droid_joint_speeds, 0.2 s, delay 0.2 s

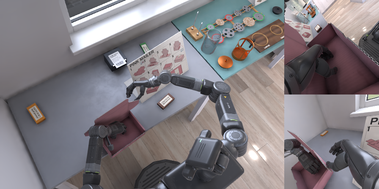R joints 66 37 -70 82 113 -39 14, 538 -24 177, -31 75 -58, 91 41 4, 33, tips 14 23 124, 21 71 125, 4 71 125, -12 71 121, -27 73 109. L joints 44 38 -51 90 85 -72 -58, 440 136 17, 0 -1 -100, 2 100 -1, 40, tips 16 -21 123, 21 -75 125, 4 -78 125, -13 -80 121, -27 -82 109. Torso joints 296. Base. Camera 42 315 1428, 34 -29 -89, -56 -83 5

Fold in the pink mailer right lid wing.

[-0.07, 0.05, -0.11, 0.25, -0.20, 0.40, 0.37, 0.48, 0.003, -0.008, -0.001, 0.000, 0.005, 0.000, 0.000, 0.005, 0.000, 0.000, 0.008, 0.000, 0.000, 0.006, 0.000, 0.00, 0.00, 0.00, 0.00, 0.00, 0.00, 0.00, 0.50, 0.000, 0.000, 0.000, 0.000, 0.000, 0.000, 0.000, 0.000, 0.000, 0.000, 0.000, 0.000, 0.000, 0.000, 0.000, 0.000, 0.000, 0.000, 0.00]
